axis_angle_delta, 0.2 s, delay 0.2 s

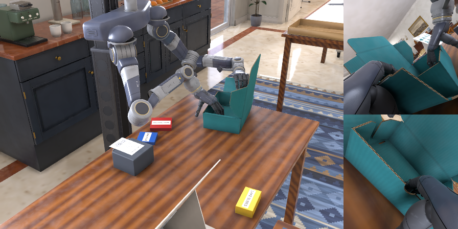R 454 -105 775, 3 -7 -100, 99 12 2, 96, tips 15 -12 123, 21 106 124, 4 106 125, -12 107 122, -28 104 102. L 554 81 829, 21 -69 -69, -15 67 -72, 70, tips 14 -3 124, 21 -88 125, 4 -88 125, -12 -89 121, -28 -90 108. Base. Camera 821 -1569 1596, -31 82 -48, 94 34 -3

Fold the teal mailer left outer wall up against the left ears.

right position: -0.6 -0.2 -1.8; rotation: -0.07 1.00 -0.03 5.2; gripper: 8.8; thumb: 0.0 0.0 0.0; index: 0.0 0.1 0.0; middle: 0.1 -1.4 0.4; ring: 0.0 -0.1 0.0; little: 0.0 0.0 0.0
left position: -0.3 -4.6 2.7; rotation: 0.96 0.01 -0.28 13.6; gripper: 5.5; thumb: 0.3 -0.7 0.0; index: 0.0 0.0 0.0; middle: 0.0 0.0 0.0; ring: 0.0 0.0 0.0
base: 0.0 0.0 0.0
